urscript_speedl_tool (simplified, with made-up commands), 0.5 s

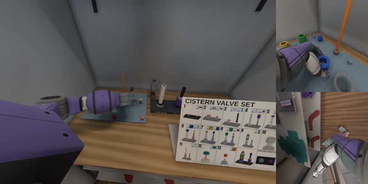R 121 660 -101, -75 13 65, 22 97 6, 96, tips 15 -12 123, 21 106 124, 4 106 125, -13 107 122. L -113 488 518, 25 85 47, 89 0 -46, 60, tips 15 -9 124, 23 -85 125, 6 -85 126, -10 -40 66. Base. Head 35 37. Camera 1337, 0 61 79, 100 0 0

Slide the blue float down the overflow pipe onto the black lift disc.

right: speedl(in_tool([0.000, 0.000, 0.000, 0.00, 0.00, 0.00]), a=5)
right: rq_move(0)
right: set_thumb([0.000, 0.000, 0.000])
right: set_index([0.000, 0.000, 0.000])
right: set_middle([0.000, 0.000, 0.000])
right: set_ring([0.000, 0.000, 0.000])
left: speedl(in_tool([0.000, 0.000, 0.000, 0.00, 0.00, 0.00]), a=5)
left: rq_move(126)
left: set_thumb([0.000, -0.013, 0.000])
left: set_index([0.000, 0.014, 0.000])
left: set_middle([0.000, 0.016, 0.001])
left: set_ring([0.000, 0.000, 0.000])
set_base([0.000, 0.000, 0.000])
set_head([0.00, 0.00])
